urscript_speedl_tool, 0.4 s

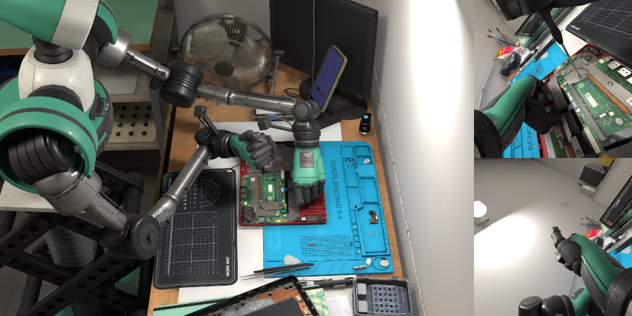R 45 1022 1174, 93 -35 7, 1 -15 -99, 0, tips 54 100 77, 23 46 56, 5 45 53, -12 42 46, -29 40 43. L 86 1237 1175, 0 100 1, 3 -1 100, 1, tips 18 -35 106, 18 -59 107, 7 -43 74, -10 -40 65, -21 -39 59. Base. Camera 1246, -4 68 73, 100 6 0

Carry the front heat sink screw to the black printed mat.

speedl(in_tool([0.000, 0.015, 0.000, -0.21, -0.04, -0.06]), a=5) # right
rq_move(255) # right
set_thumb([0.000, 0.000, 0.000]) # right
set_index([0.000, 0.000, 0.000]) # right
set_middle([0.000, 0.000, 0.000]) # right
set_ring([0.000, 0.000, 0.000]) # right
set_little([0.000, 0.000, 0.000]) # right
speedl(in_tool([0.000, 0.000, 0.000, 0.00, 0.00, 0.00]), a=5) # left
rq_move(248) # left
set_thumb([0.000, 0.000, 0.000]) # left
set_index([0.000, 0.000, 0.000]) # left
set_middle([0.000, 0.000, 0.000]) # left
set_ring([0.000, 0.000, 0.000]) # left
set_little([0.000, 0.000, 0.000]) # left
set_base([0.000, 0.000, 0.000])
